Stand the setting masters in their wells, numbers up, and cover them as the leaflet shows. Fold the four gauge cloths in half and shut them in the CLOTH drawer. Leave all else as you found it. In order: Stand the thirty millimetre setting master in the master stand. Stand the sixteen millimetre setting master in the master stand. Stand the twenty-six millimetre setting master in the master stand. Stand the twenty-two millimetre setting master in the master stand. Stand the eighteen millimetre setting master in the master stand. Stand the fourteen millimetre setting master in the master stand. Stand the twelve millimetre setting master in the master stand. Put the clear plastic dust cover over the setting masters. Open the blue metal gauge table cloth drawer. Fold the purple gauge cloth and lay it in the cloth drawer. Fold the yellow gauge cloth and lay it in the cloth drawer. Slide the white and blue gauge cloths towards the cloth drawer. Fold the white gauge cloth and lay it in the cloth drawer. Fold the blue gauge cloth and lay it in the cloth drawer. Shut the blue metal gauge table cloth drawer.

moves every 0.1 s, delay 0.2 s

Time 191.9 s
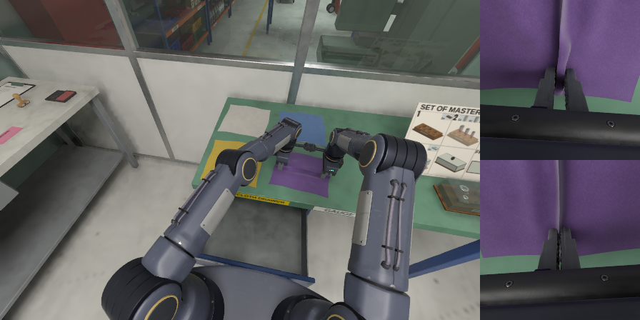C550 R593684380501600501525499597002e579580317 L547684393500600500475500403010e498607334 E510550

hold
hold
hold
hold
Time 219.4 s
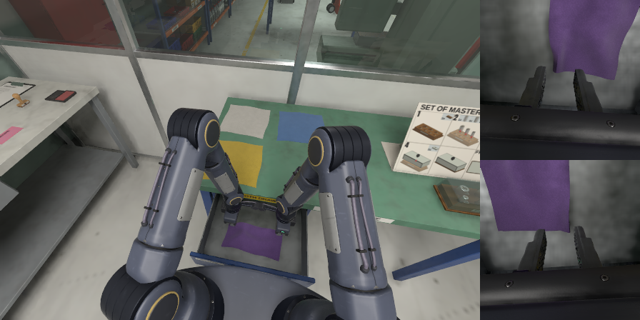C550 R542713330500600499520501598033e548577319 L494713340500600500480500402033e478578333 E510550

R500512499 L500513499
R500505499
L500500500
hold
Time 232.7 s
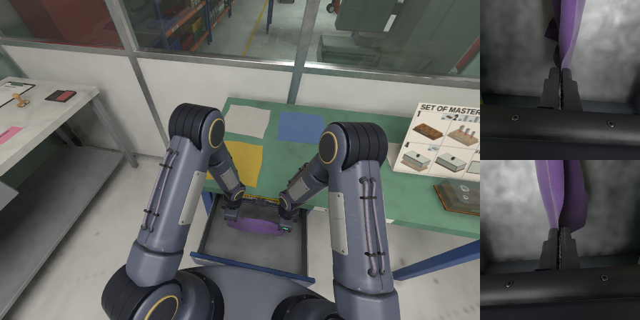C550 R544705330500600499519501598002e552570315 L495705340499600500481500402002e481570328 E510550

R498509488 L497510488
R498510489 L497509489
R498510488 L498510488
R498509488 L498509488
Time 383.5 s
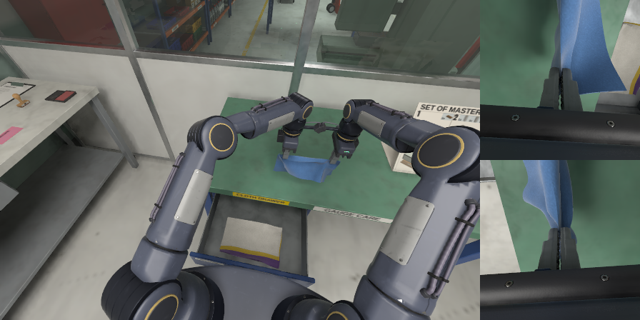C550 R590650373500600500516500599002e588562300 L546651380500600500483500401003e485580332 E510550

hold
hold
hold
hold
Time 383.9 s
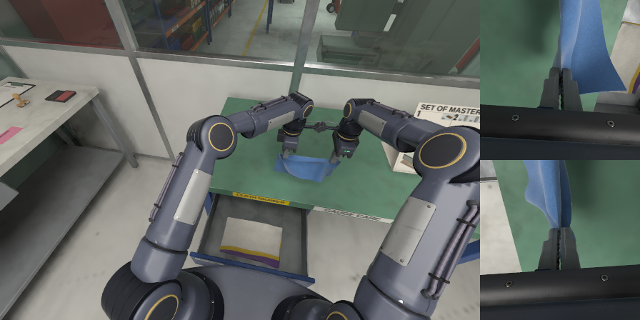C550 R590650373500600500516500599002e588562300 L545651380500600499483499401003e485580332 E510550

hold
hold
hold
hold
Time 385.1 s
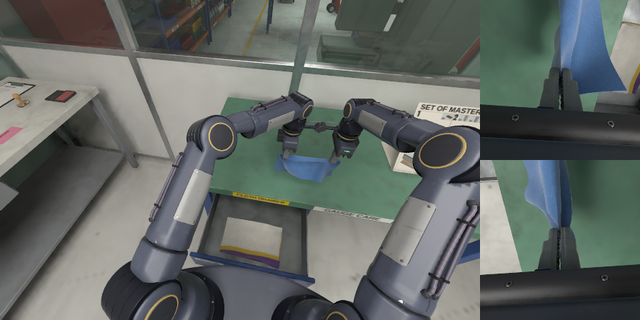C550 R590650373500600500516500599002e588562300 L545651380500600499483499401003e485580332 E510550

hold
hold
hold
hold
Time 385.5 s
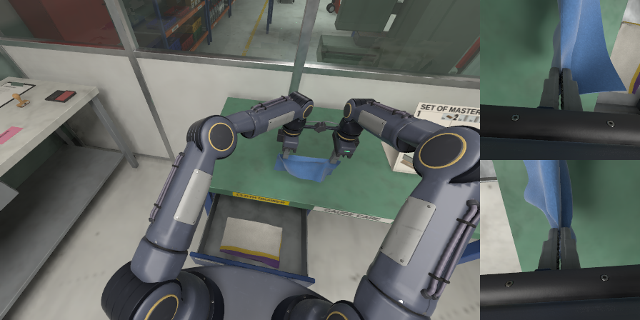C550 R590650373500600500516500599002e588562300 L545651380500600499483499401003e485580332 E510550

hold
hold
hold
hold
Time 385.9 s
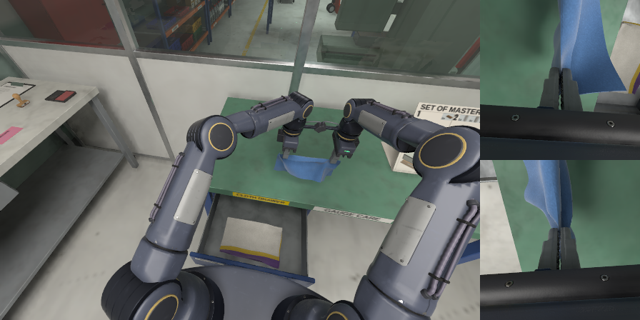C550 R590650373500600500516500599002e588562300 L545651380500600499483499401003e485580332 E510550

hold
R495499493501501500500 L494498493
R491499487 L490498487501499500500
R486499480 L485497480
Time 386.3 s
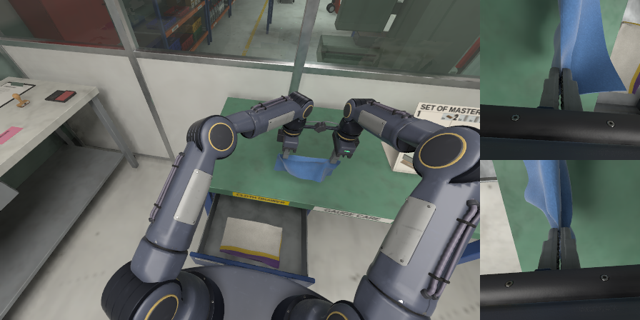C550 R588650371500600500517500599002e588561299 L544651378500600500483500401003e484579331 E510550

R483499476 L482498476500500500500
R482499474500501500500 L481498475e477483496
R481499473 L481498474e478484496
R481500473 L481498474
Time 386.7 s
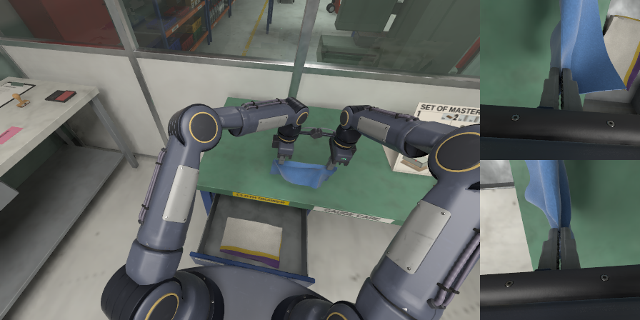C550 R583650363500600501517499599002e587555293 L538650370500600501483501401003e474570329 E510550

R482500474 L482498475500501500500
R482500474 L482499474
R482499474 L482499474
R482500474499501500500 L481500475
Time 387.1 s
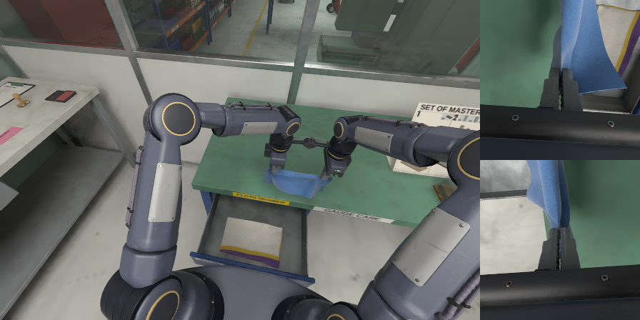C550 R575650352500600501518499598002e585549286 L531650359500600501483501402003e466562326 E510550

R481502475 L481501476
R481504475 L481503476
R481505476 L480505477
R481506477 L480507478499501501500
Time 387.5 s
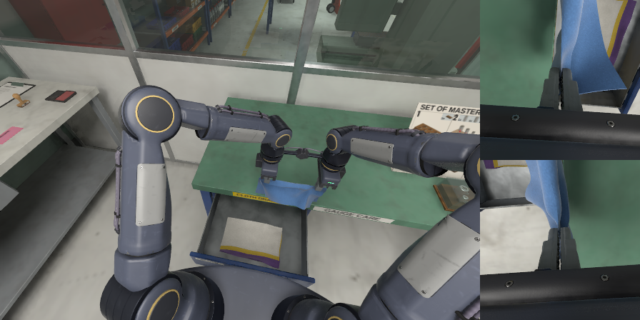C550 R566652340500600500518500598002e584545281 L522651348500600501483501402003e459556321 E510550

R480508479 L480508479
R480510479 L480510479500500500500
R479512479 L479511480
R479512480 L479512480
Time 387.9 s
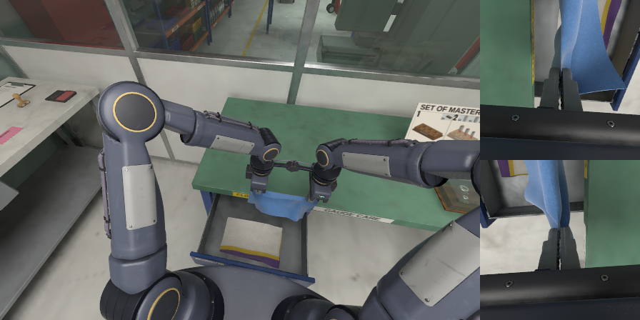C550 R557656331500600500518500598002e581543279 L514656339500600500482500402003e454552317 E510550

R480512480500501500500 L479512480
R480512480 L479512481
R479512480 L479512480
R479512480 L479512480500501500500
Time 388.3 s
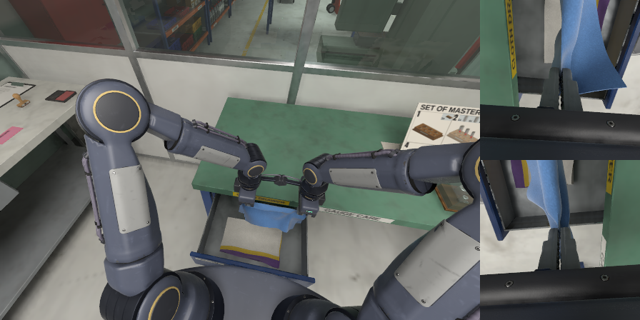C550 R549662323500600500519500598002e577543281 L505661331500600500482500402003e450550314 E510550

R480512481 L480512481
R482514481 L481514481
R484517482 L483516483
R487519484 L486519485
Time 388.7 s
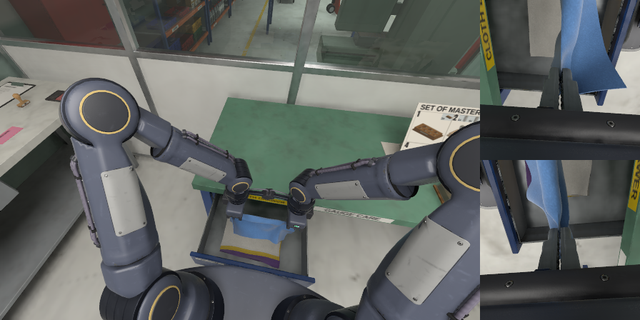C550 R540668315500600500519500598002e571543284 L497667323500600500481500402003e448548312 E510550

R489521486 L489522486
R492524489 L492524488e513510513
R495526490 L494525490
R496526491 L495525492
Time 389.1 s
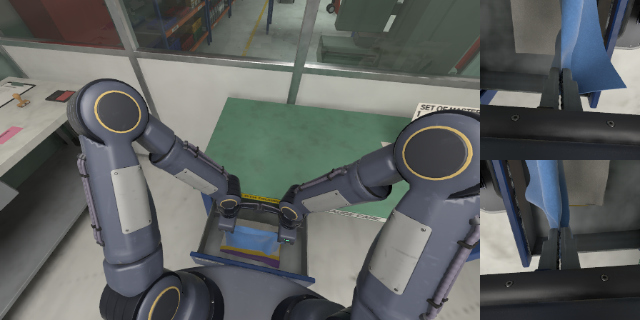C550 R536676310500600500519500598002e562546292 L493676318500600500481500402003e452551316 E510550

R497523492 L496523492
R498518494 L498518493
R499513496 L498513495
R500506497
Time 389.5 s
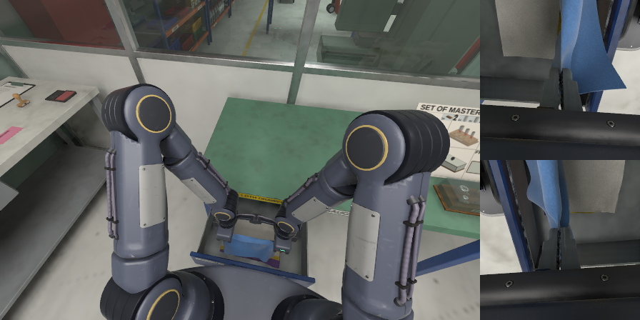C550 R535686307500600500519500598002e550551299 L491686315500600500481500402003e461555320 E510550

R500501498 L500501499
L500500499
hold
hold
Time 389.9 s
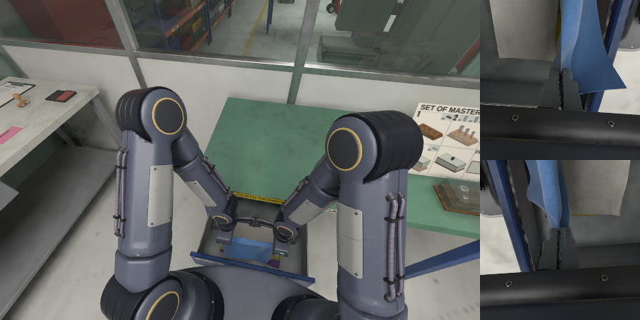C550 R535688307500600500519500598002e547552300 L491688315500600500481500402003e463556321 E510550

hold
hold
hold
R501501499
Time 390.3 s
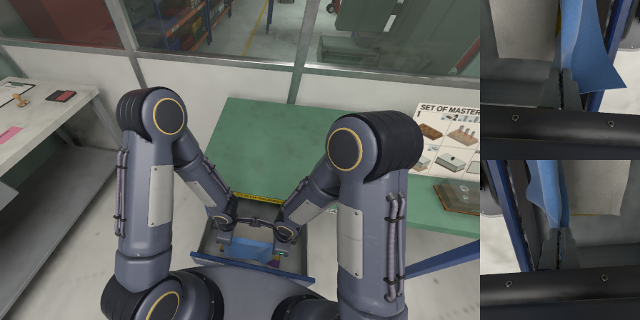C550 R535688307500600500519500598002e547552300 L491688315500600500481500402003e463556321 E510550

L501500499
hold
hold
hold
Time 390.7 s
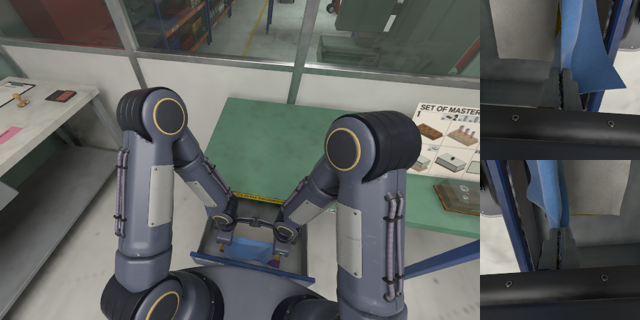C550 R535688307500600500519500598002e547553300 L491688315500600500481500402003e464556321 E510550

hold
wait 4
R501502499 L499502499
R501506499 L499506499
R501509499 L499510499
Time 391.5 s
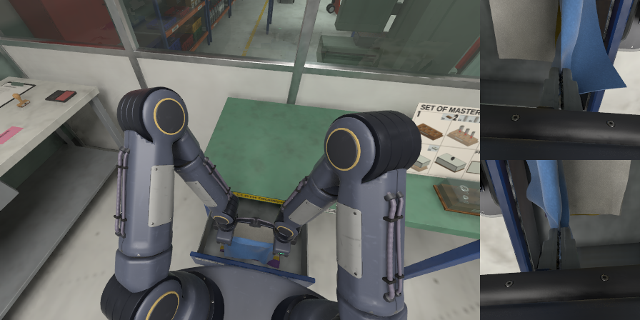C550 R535689307500600500519500598002e547553300 L491688315500600500481500402003e464557321 E510550

R501511499501500500500 L500511500
R501512500 L500512501
R501510502 L500511503
R501508506 L500509506
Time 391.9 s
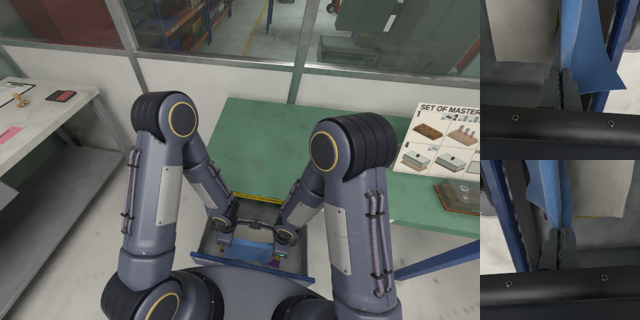C550 R535694307500600501519500598002e540557303 L491694315500600500481500402003e469560324 E510550

R502508508 L501508508
R503507509 L502507509
R503507509 L502507509
R502507509 L502507509
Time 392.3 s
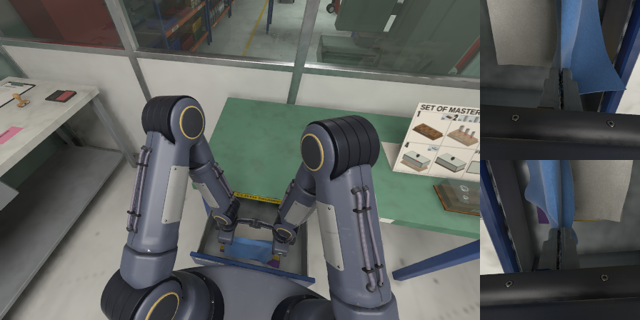C550 R536697310500600501519500598002e541560307 L492697319500600500481500402003e470564326 E510550

R502507510 L501507510
R502507510 L501507510
R502507510 L502506510
R502507510 L501507509
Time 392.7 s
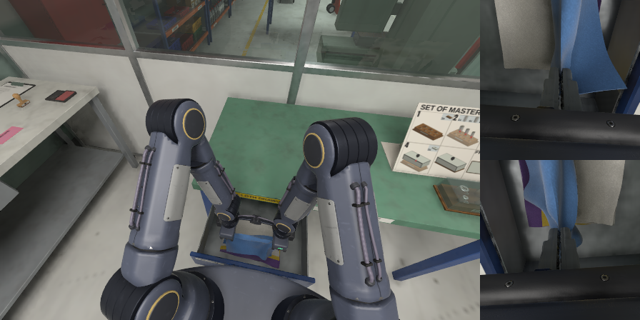C550 R537701315500600500519500598002e543564310 L493701324500600500481500402003e469567329 E510550

R502507509 L501507509
R502507509 L501507509
R503507509 L502507509
R503507509 L502507509
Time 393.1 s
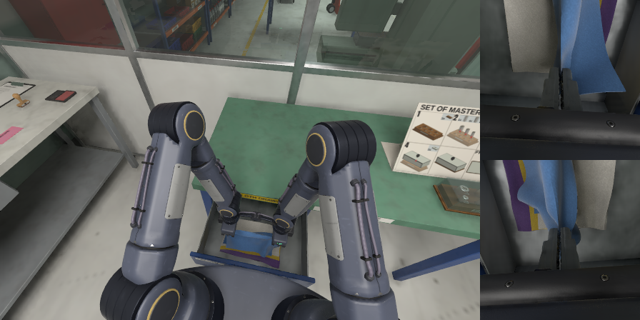C550 R537704320500600501519500598002e546568313 L493704328500600500481500402003e468571332 E510550

R502508509 L501508509
R501508509 L501508509
R502508509 L501508509
R502508508 L501507509
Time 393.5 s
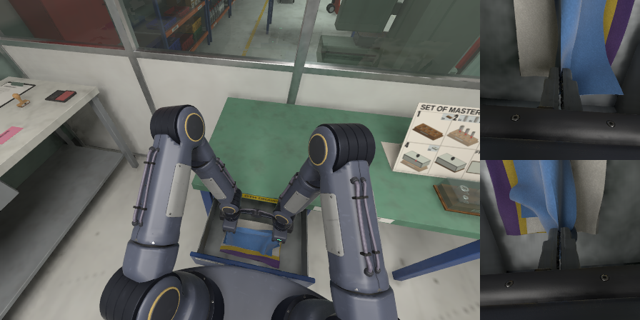C550 R538708324500600500519500598002e549571316 L494708332500600500481500402003e468575334 E510550

R502508509 L501508509
R502508509 L502508508
R502508508 L502508509
R502508508 L501509508
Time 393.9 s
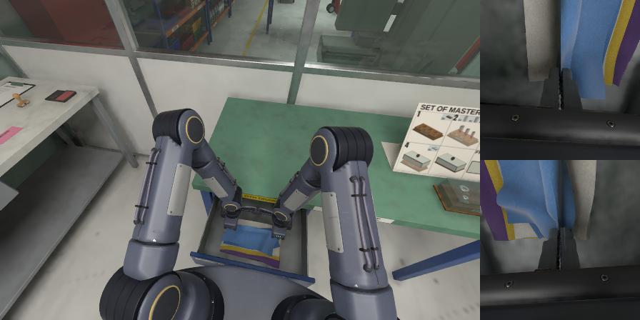C550 R539712328500600500519500598002e551576318 L495712337500600500481500402003e467579337 E510550

R502509508 L501509508
R502509507 L501509508
R502509507 L501509507
R502508507 L501508507
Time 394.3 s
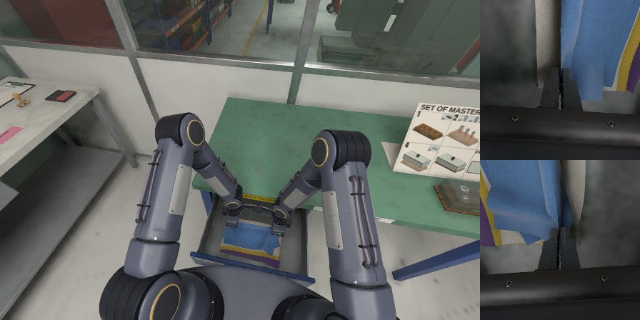C550 R539716332500600501519500598002e553580321 L495716340500600500481500402003e466584339 E510550

R502508506 L501508506
R501506504 L500506504
R501504503 L500503503
L500501501
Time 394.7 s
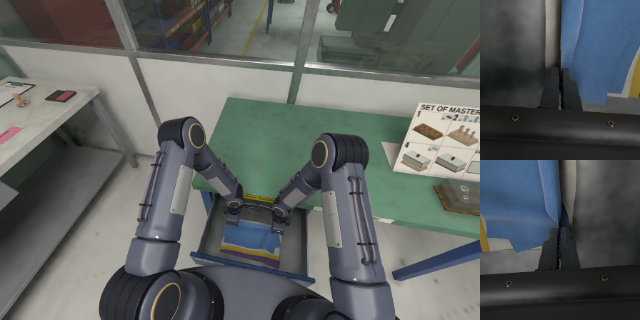C550 R540719334500600501519500598002e555584322 L496719343500600500481500402003e465588340 E510550

hold
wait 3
R501500500
R501500501501500499500 L499500499
R500500501502499499500
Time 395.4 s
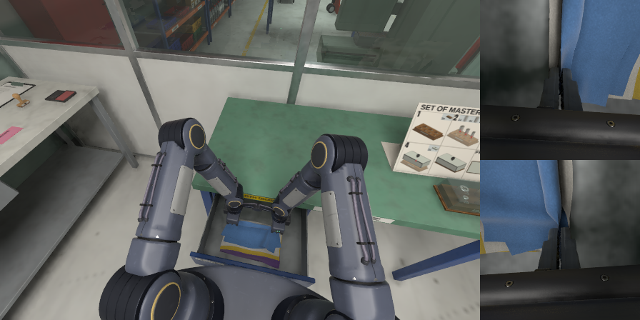C550 R540719335500600501519499598002e555585323 L496719343500600500481500402003e465588340 E510550

R500500500502499499500 L499500499500499501500
R500500500502500499500
R501500501502500499500 L500500499
R501499501502499499500
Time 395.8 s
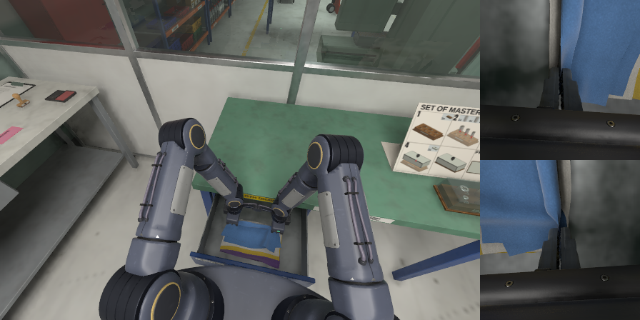C550 R540720336501600503518497598002e551584322 L496720343500600500482500402003e466589340 E510550

R501499501502499500500 L500500499500499500500
R500500501502499500500
R500500501502499499500
R500500501503499499500
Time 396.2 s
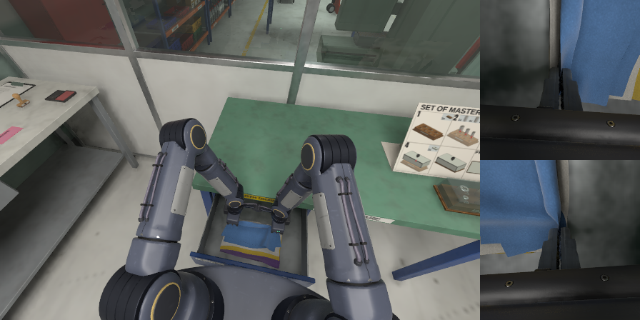C550 R540720336501600506517494598002e548584322 L496720343500600500483500401003e466589341 E510550

hold
R500500501502500499500 L500500499500499500500
R501500501502500499500
R501499501502499499500
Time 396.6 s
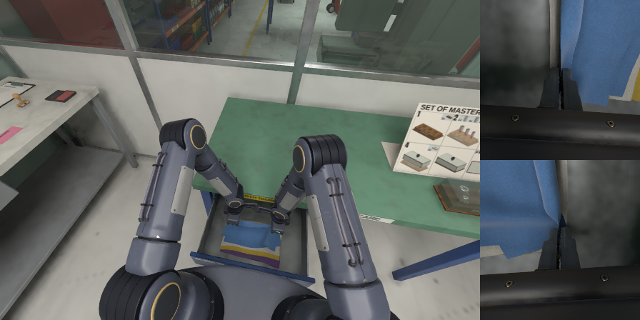C550 R540720337502600509516491598002e543584321 L496720343500600500483500401003e466589341 E510550

R501499501502499499500
R500500501502499500500 L499500499500499500500
R500500501502499500500
R501500500502500499500
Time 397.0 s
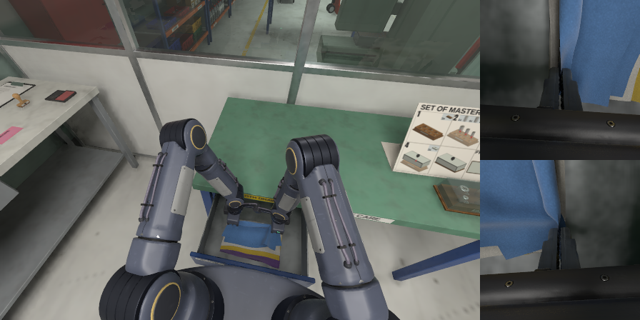C550 R540720338502599512515488598002e538584321 L496720343500600500484500401003e466589341 E510550

R501500501502500499500
R501500501502499499500 L500500499500499500500
R500500501503499499500
R501499501
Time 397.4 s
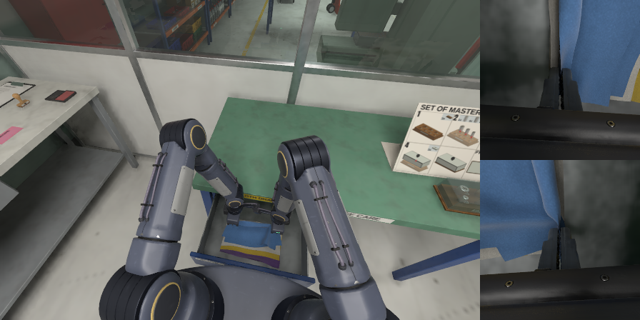C550 R540720339503599514514486598002e534584320 L496720343500600500485500401003e466589341 E510550

R500499501502499499500
R501500501502499500500 L500500499500499500500
R501500501502500500500
R501500501502500499500
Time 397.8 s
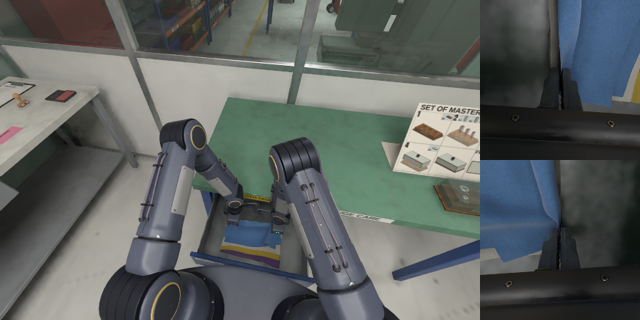C550 R540720339503598517512482598002e528585318 L496720343500600499486499401003e466589341 E510550

R500500501502499499500
R500500501503499499500 L500500499500499501500
hold
R501500500502499499500
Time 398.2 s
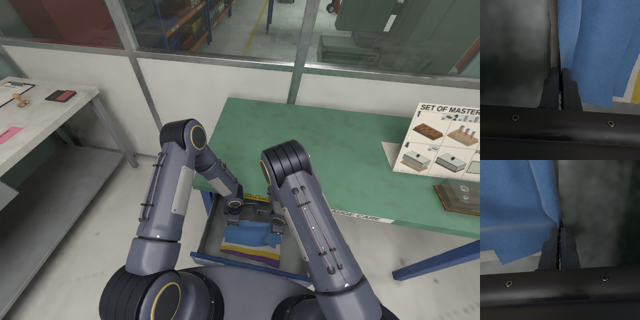C550 R540720340504598520511479597002e523587317 L496721343499600499487499401003e466590341 E510550

R501499501
R500499501502500500500
R501500500502500500500 L499500499500499500500
R501500499
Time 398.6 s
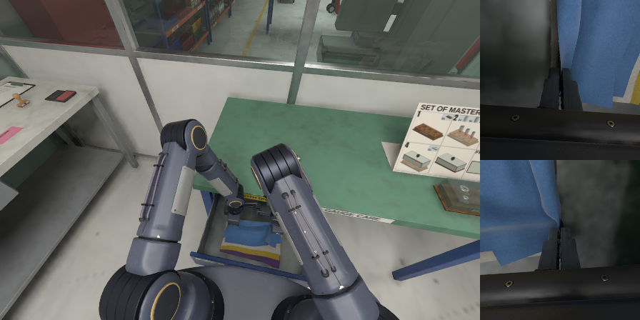C550 R540720341504597523511477597002e520588316 L496721343499600499487499401003e466590341 E510550

hold
hold
R500500500500500499518 L500499499501500500521
hold
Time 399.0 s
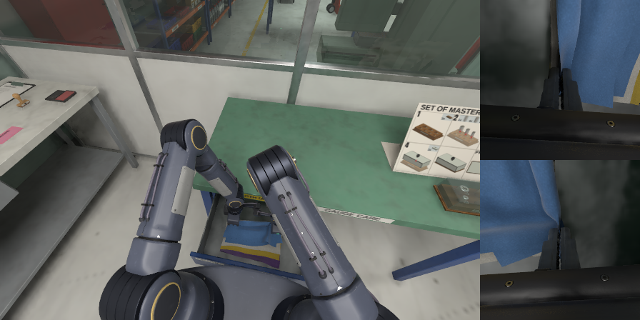C550 R541720341504597523510476597002e519588315 L496721343499600499488499401003e466590341 E510550

R501499499 L500499499500500500500
hold
hold
hold
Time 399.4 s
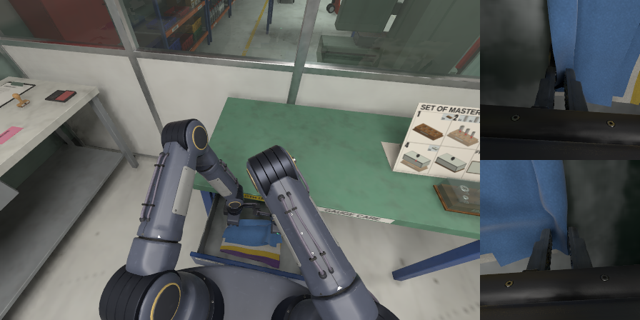C550 R541720341505597523510476597020e518588315 L496721343499600500487500401023e467589341 E510550

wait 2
R500496499 L500497499
R500492499501500501500 L500495499
R500487498 L501492499
R500484498500499501500 L501490499
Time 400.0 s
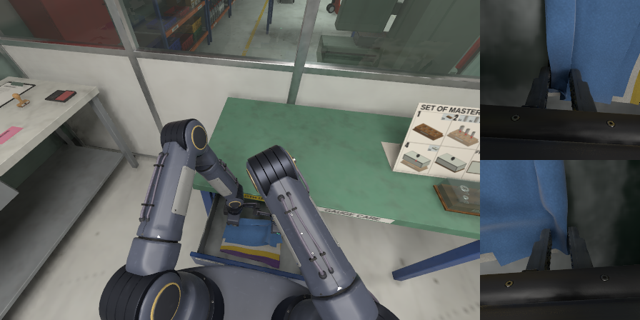C550 R541719341505597524510476596020e519587315 L496720343499600500488500401024e466589340 E510550

R500485497499500501500 L500489498
R500487496498501501500 L499489498
R500490493496501501500 L500489499501500499500
R500491492495502501500 L499489499
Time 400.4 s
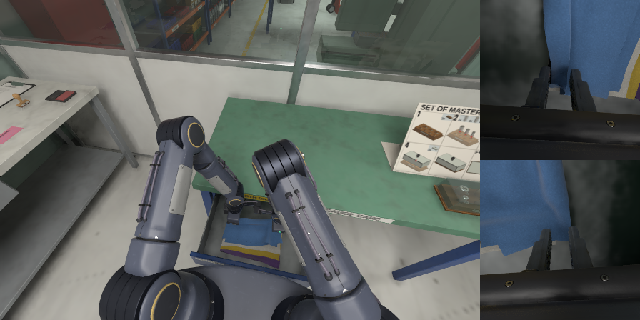C550 R541713340503597523511477597020e524580314 L496715343499600500487500401024e465585339 E510550

R501492491494502501500 L499489498500501500500
R501492491494502501500 L498490497500502500500
R501492492495502501500 L497490497500502500500
R500492491495502502500 L497490497500502500500
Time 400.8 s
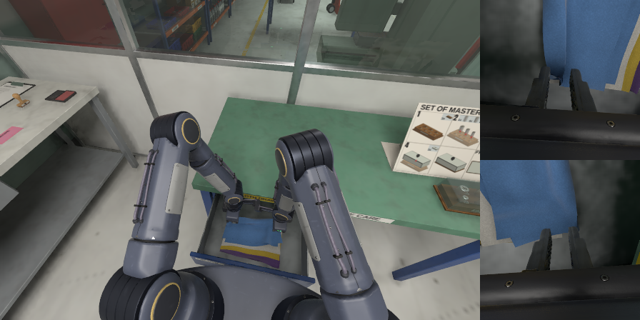C550 R541709336503599514514486598020e539574316 L495711342500600500486500401024e462581338 E510550

R500492491494502502500 L497490497500502500500
R501493491494502501500 L497490497500502500500
R501493492495502501500 L497490497500502500500
R500493492496502501500e527500499 L498491498
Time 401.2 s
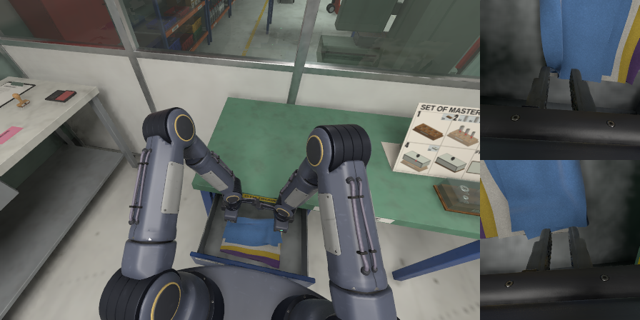C550 R541706334501600507517493598020e553571316 L494707342500600500483500401024e460578336 E510550

R500494494496501501500e522501499 L498494497500501500500
R500496496e514501500 L499495498
R500498497499500501500e507501500 L499497499500501500500
Re503501500
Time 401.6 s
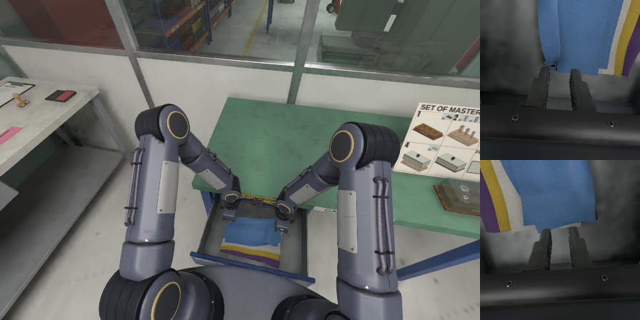C550 R541704331500600501518499598020e561571315 L493704341500600500482500402024e458575335 E510550

hold
hold
R499500499500502500510
R498501498500505500500
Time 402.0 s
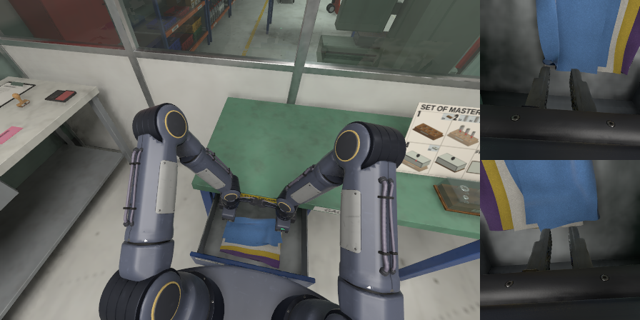C550 R541703331499600500519500598020e562571315 L493704341500600500481500402024e458575335 E510550

R498501498500508500500
R498501497500509499500
R498501497500510500500
R497501497500510500500
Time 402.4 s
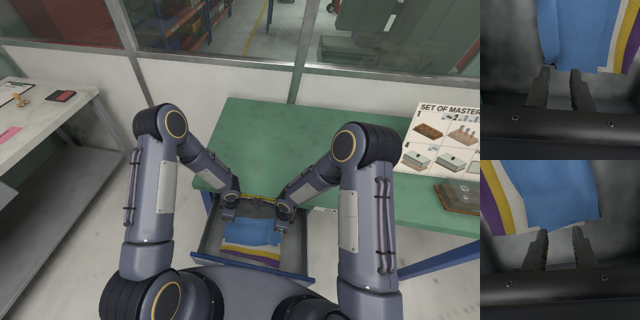C550 R540704330500600500530500595030e559571315 L493704341500600500481500402024e458575335 E510550

R498501497500510500500
R498502497500510500500
R498502497500510500500
R498501497500510500500
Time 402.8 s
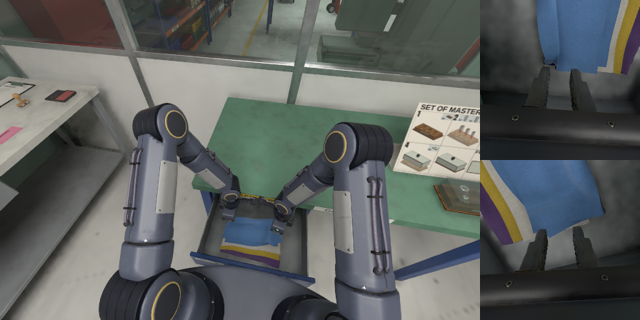C550 R539705329500600500543500590030e556571316 L493704341500600500481500402024e458575335 E510550

R497501496500510500500
R497501496500510500500
R498501497500510500500
R498501498500510500500
